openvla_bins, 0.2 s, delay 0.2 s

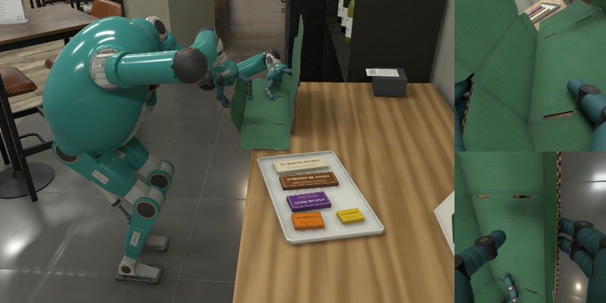R 43 -174 1558, 45 80 39, -88 34 33, 55, tips 0 -36 146, 12 36 146, -12 36 147. L 211 -233 1714, 12 66 -75, -83 48 29, 90, tips 0 52 147, 12 -57 147, -12 -54 147. Base. Camera 1487, -3 -86 -50

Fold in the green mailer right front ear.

128 128 128 128 128 128 112 128 128 128 128 128 128 128 128 128 128 128 128 128 128 128 191 128 130 128 128 128 128 128 126 128 128 128 128
